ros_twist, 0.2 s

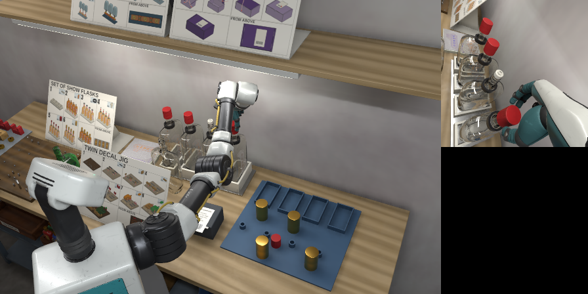R 573 -602 307, 0 0 -100, 100 2 0, 44, tips 15 17 124, 23 76 126, 6 76 125, -10 40 66, -21 39 59. Base. Camera -673 -129 1328, 72 -24 -65, -38 -92 -8

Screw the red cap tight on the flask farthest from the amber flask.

twist: {linear: {x: -0.001, y: -0.001, z: 0.003}, angular: {x: 0.00, y: 0.00, z: 0.00}}
gripper: {position: 0.044}
thumb: {thumb_x: 0.000, thumb_y: 0.000, thumb_z: 0.000}
index: {index_x: 0.000, index_y: 0.000, index_z: 0.000}
middle: {middle_x: 0.000, middle_y: 0.000, middle_z: 0.000}
ring: {ring_x: 0.000, ring_y: 0.000, ring_z: 0.000}
little: {little_x: 0.000, little_y: 0.000, little_z: 0.000}
cmd_vel: {linear: {x: 0.000, y: 0.000}, angular: {z: 0.00}}
